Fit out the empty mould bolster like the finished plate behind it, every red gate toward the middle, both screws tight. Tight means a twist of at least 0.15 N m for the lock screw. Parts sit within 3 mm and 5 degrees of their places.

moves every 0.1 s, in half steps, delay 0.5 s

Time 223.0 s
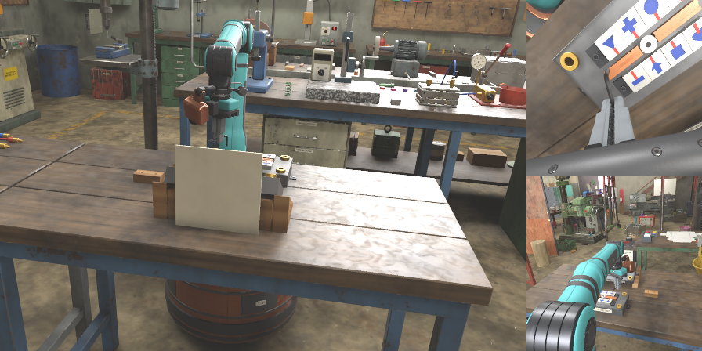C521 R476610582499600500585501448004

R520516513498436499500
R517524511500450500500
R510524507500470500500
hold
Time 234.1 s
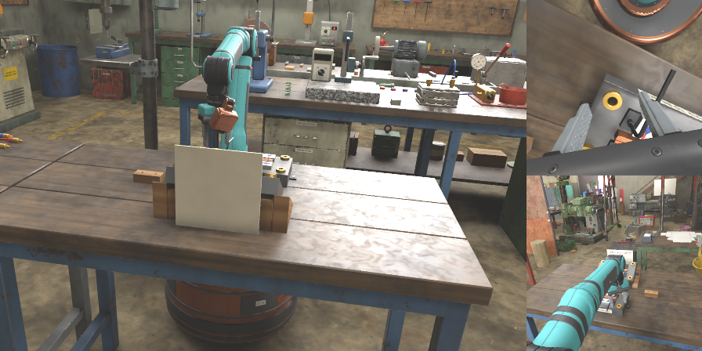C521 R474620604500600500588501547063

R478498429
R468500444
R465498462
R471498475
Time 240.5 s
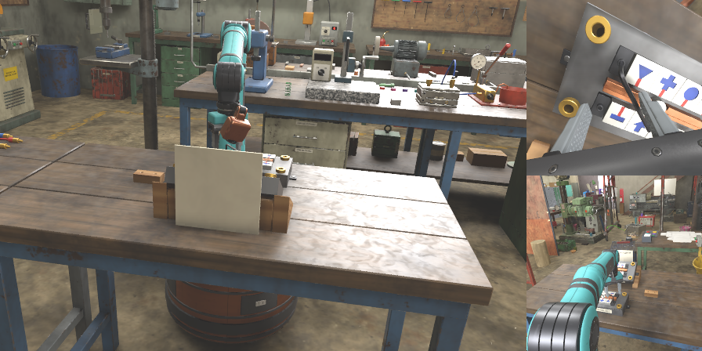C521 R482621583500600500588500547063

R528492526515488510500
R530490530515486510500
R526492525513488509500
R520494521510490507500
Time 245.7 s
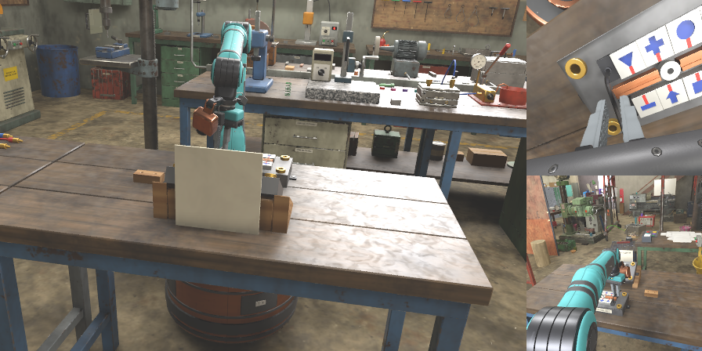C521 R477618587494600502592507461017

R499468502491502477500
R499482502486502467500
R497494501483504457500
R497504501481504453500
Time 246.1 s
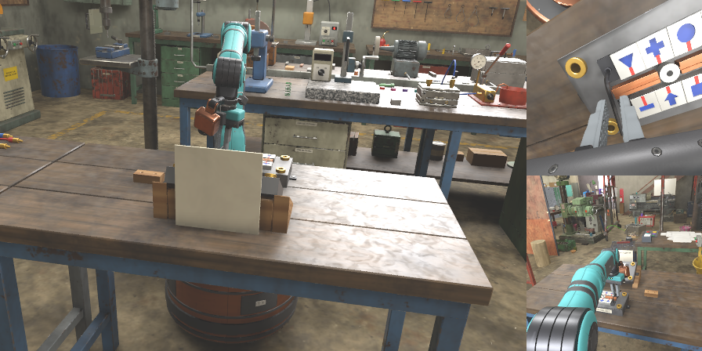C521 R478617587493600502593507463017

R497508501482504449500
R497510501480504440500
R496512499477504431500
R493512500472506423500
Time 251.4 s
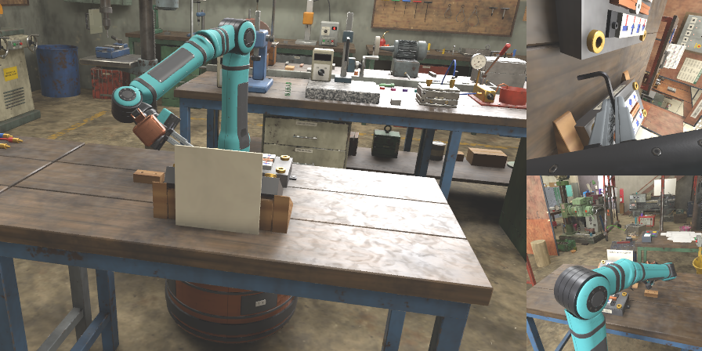C521 R456612558582548468557424532004

R401526389481436567500
R400526391486434563500
R400524391492432562500
R400524394497430558500
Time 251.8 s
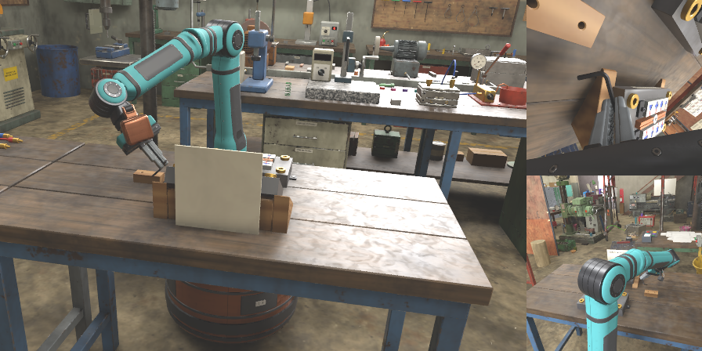C521 R440617540564573476569460561004

R408520401502434554500
R418518411505440547500
R433520428506450538500
R447522442506460531500
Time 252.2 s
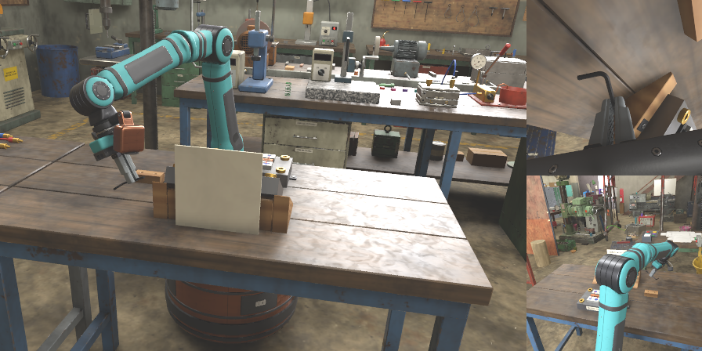C521 R424622522540590485551491585004

R463530463504472522500
R475536476504482515500
R488528489
hold
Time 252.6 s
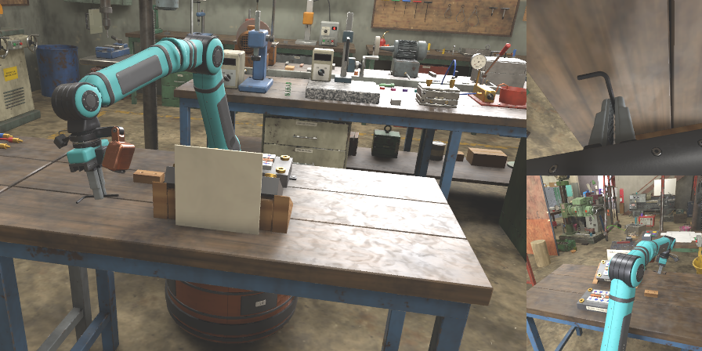C521 R408626505515599495517503599004

R500504500
hold
hold
R502504501500498500500
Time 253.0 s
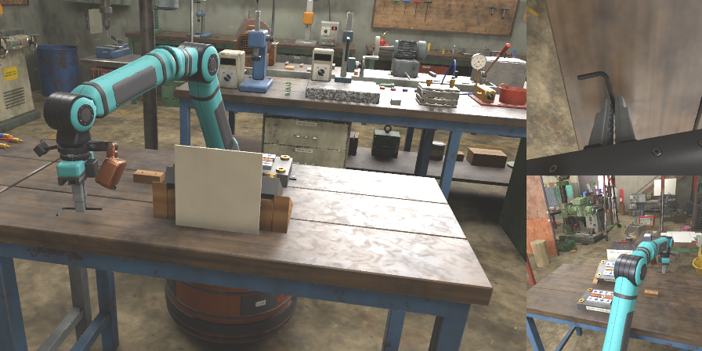C521 R401631497502600499498501600004

R501512503
R501516503500496500500
R501514503
hold
R502502501497498501500
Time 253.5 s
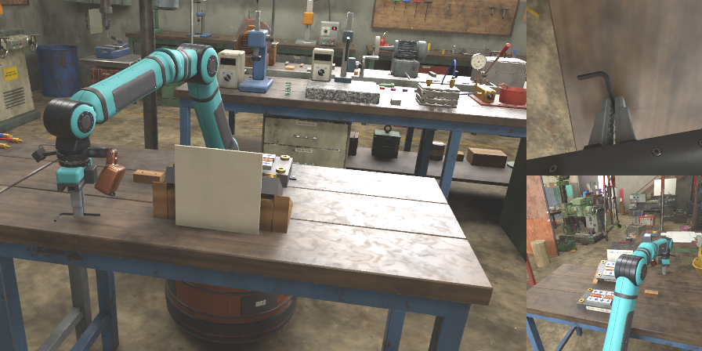C521 R400633497500600500496500600004

hold
hold
R500500500500500500500
hold
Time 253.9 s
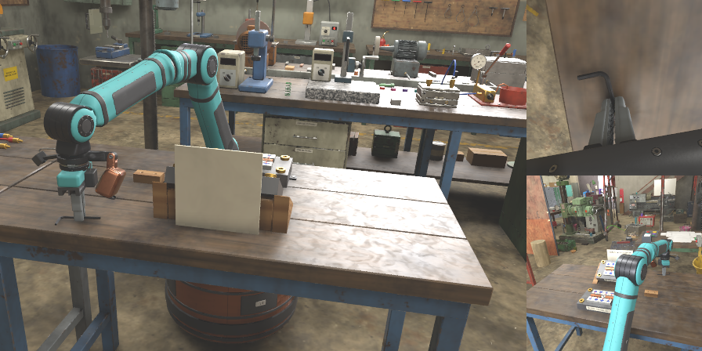C521 R400636497500600500494500600004

R500500500500500500519
hold
hold
hold
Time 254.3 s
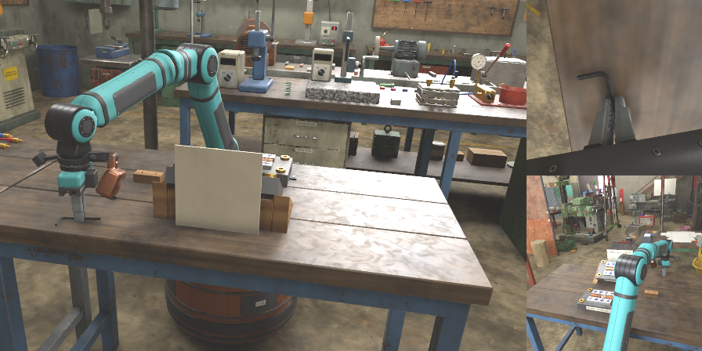C521 R400636497500600499494501600004

R501486503
R501460503
R501420503500500500540
R501384503500500500540
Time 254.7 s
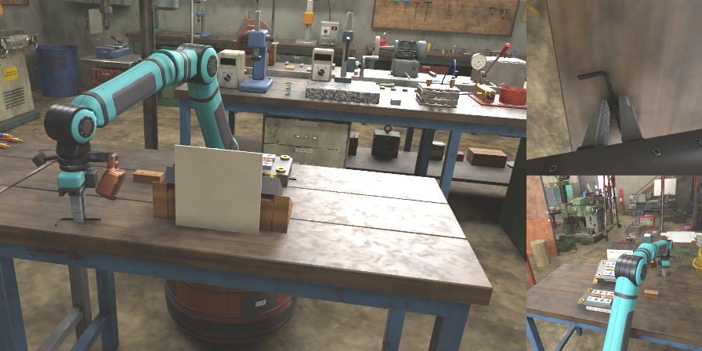C521 R400636496500600500494500600023

R501368503500500500540
R501372503500500500540
R501390503500500500538
R502412501
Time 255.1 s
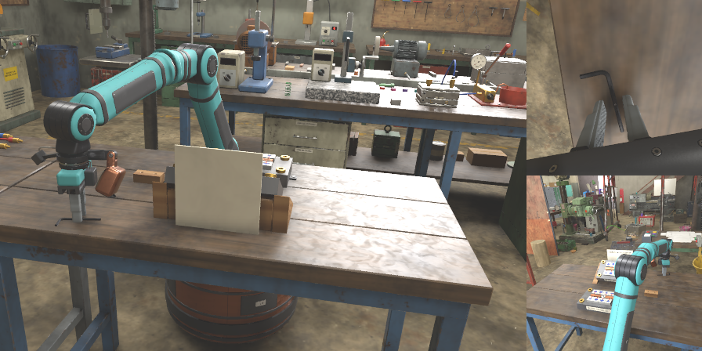C521 R400633496500600499494501600034

R502440501
R502466501
hold
hold
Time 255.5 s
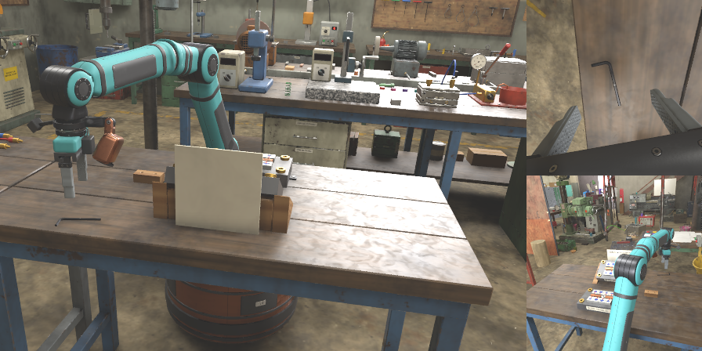C521 R400613497500600499493501600104

hold
hold
R482490505
R460482509
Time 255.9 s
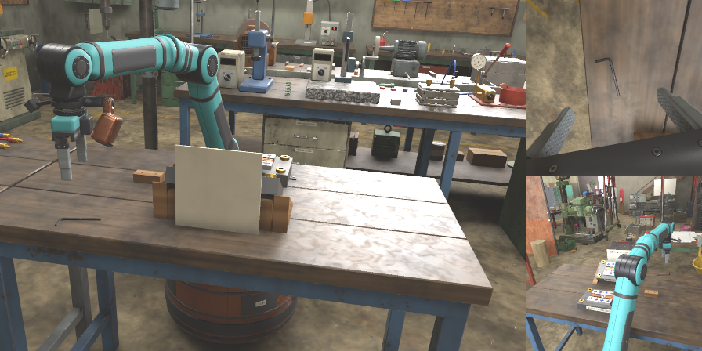C521 R400604497500600500494500600110

R424470516
R396462521
R372454525
R359452526
R355448525
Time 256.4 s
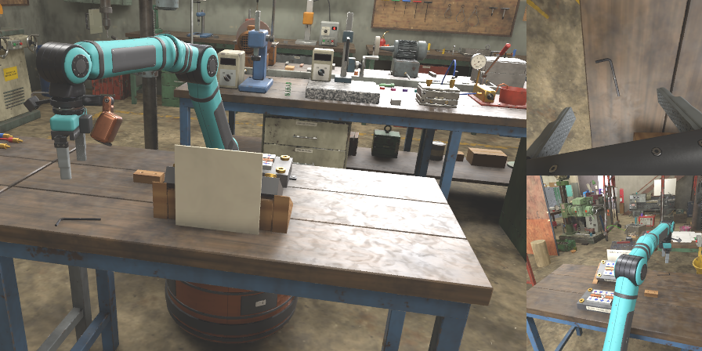C521 R399603497500600500493500600110

R354448527
R361448527
R369454525
R389460521
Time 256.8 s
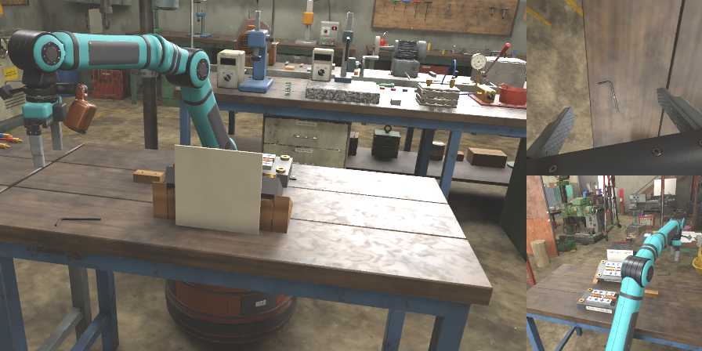C521 R382597500501600499493501600110

R408466518
R435476514
R459482511
R479490505
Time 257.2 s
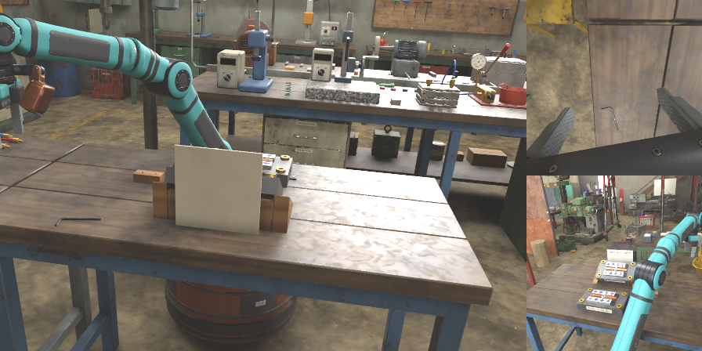C521 R359589504501600499493501600110

hold
hold
hold
hold
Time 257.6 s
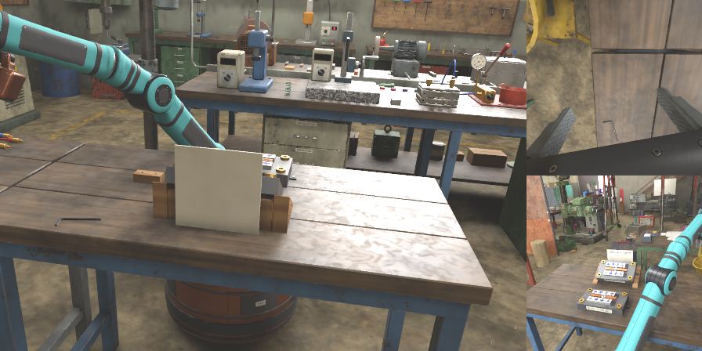C521 R345585506501600499493501600110

R511510512
R521518529
R536520551
R544514566
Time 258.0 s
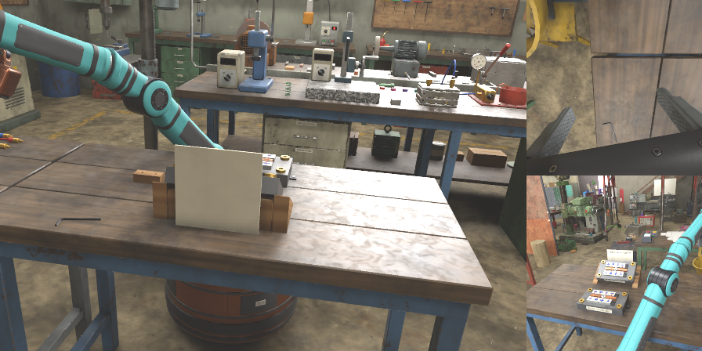C521 R342583507500600499493501600110

R544522566
R541526561
R534522550
R526512540
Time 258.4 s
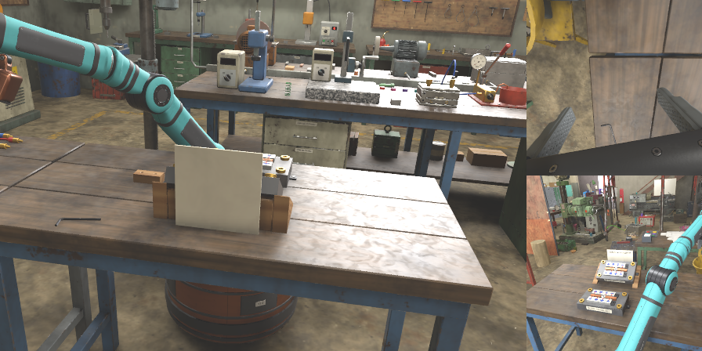C521 R343586508501600500493500600110

R516506523
hold
hold
hold
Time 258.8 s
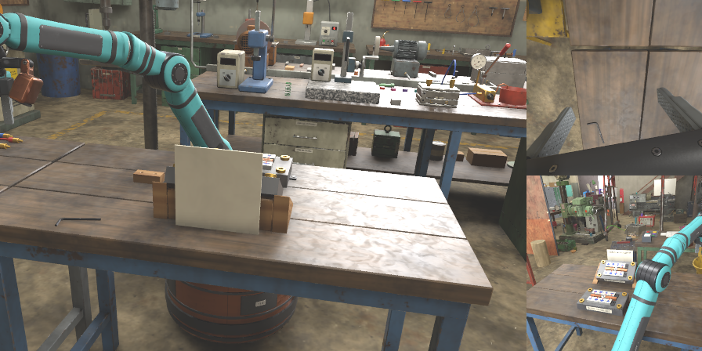C521 R350590519500600500493500600110

hold
hold
hold
R504494501
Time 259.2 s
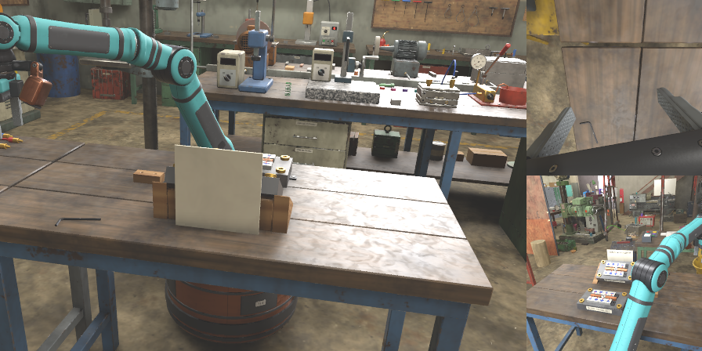C521 R352591522500600499493501600110

hold
hold
R504496501
hold
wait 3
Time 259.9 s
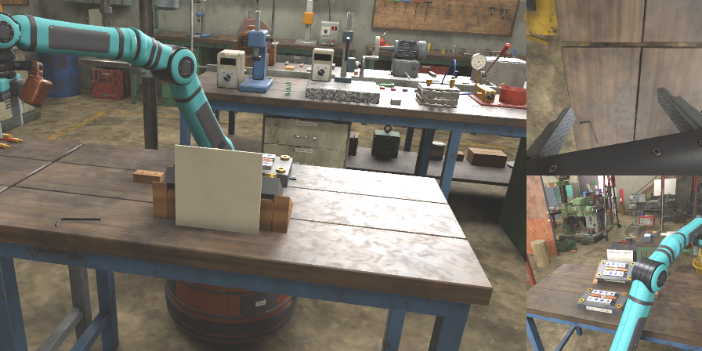C521 R352591522500600500493501600110

hold
hold
hold
hold
